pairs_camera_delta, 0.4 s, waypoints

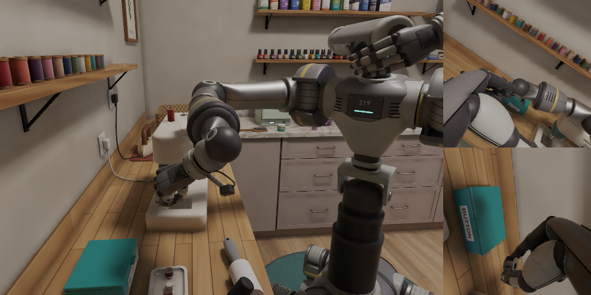R -121 123 702, -23 60 77, -92 14 -38, 7, tips 13 24 105, 13 51 106, 5 38 54, -8 35 48, -18 35 44. L 280 -178 604, -62 19 76, 69 -32 65, 81, tips 13 10 103, 18 -89 104, 3 -89 105, -11 -90 102, -24 -88 86. Camera 517, 0 -96 -30

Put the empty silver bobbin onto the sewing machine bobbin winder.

R: position x=-23 y=-125 z=+67 rotation rx=-2.4 ry=-6.2 rz=-4.2 grip=-7 thumb thumb_x=+1 thumb_y=+9 thumb_z=-2 index index_x=+1 index_y=-8 index_z=-2 middle middle_x=+0 middle_y=+0 middle_z=+0 ring ring_x=+0 ring_y=+0 ring_z=+0 little little_x=+0 little_y=+0 little_z=+0 | L: position x=+0 y=+0 z=+0 rotation rx=+0.0 ry=-0.1 rz=+0.0
